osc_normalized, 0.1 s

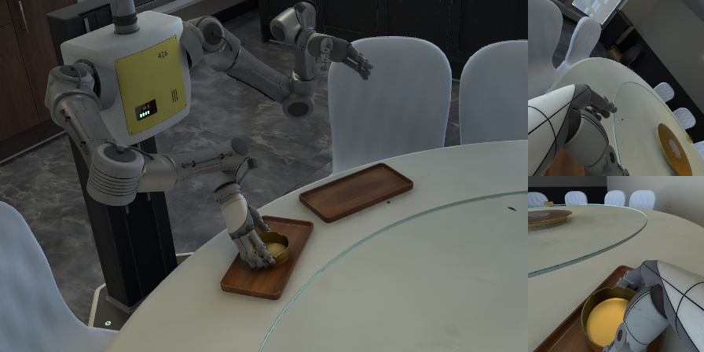R 584 -100 33, 47 33 -82, 58 -82 0, 99, tips 9 -8 134, 25 109 136, 6 106 135, -11 106 131. L 532 312 336, 76 -60 -24, -55 -80 25, 104, tips 9 10 133, 25 -112 135, 6 -113 135, -11 -113 131. Camera 1498 -1075 1030, -59 63 -51, 76 64 -8

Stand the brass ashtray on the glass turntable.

[0.000, 0.000, 0.000, 0.000, 0.000, 0.000, -0.51, -0.001, 0.037, -0.002, 0.000, -0.026, 0.001, 0.000, -0.034, -0.001, 0.000, 0.000, 0.000, -0.002, 0.001, 0.001, 0.000, 0.000, 0.000, -1.00, 0.000, 0.000, 0.000, 0.000, 0.000, 0.000, 0.000, 0.000, 0.000, 0.000, 0.000, 0.000]
